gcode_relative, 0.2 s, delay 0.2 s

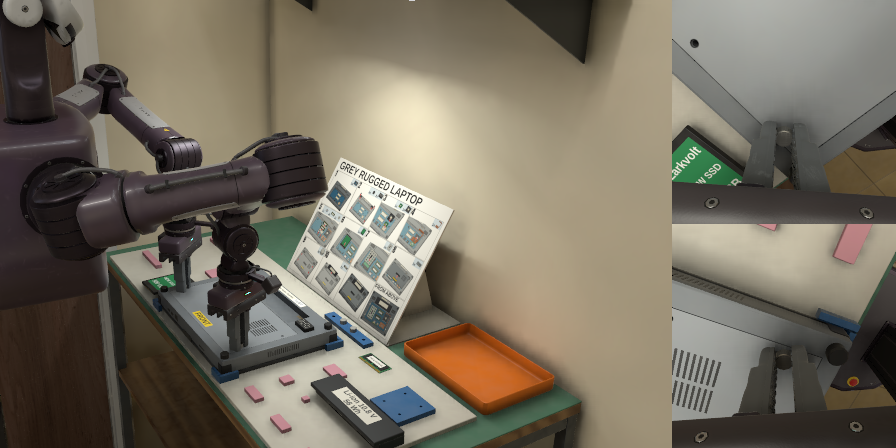R 355 -74 841, 0 0 -100, -87 -49 0, 11. L 334 207 841, 0 0 -100, -68 -74 0, 12. Base. Camera -70 -1274 1564, 43 83 -36, 89 -46 1

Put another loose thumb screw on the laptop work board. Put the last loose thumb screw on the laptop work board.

T1 G91 G1 X-0.1 Y0.9 Z0.0 A-0.1 B0.4 C22.5 S0.0
T2 G91 G1 X0.1 Y-0.3 Z0.1 A0.0 B0.4 C23.8 S0.0
